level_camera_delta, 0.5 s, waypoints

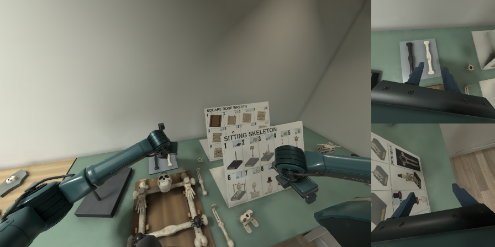R 393 433 250, 56 82 12, 23 -1 -97, 92. L -87 453 437, 2 83 56, 100 3 -8, 45. Base. Camera 570, 0 55 84, 100 0 0

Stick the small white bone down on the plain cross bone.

R500500500 L497521523502461500491 B500500500
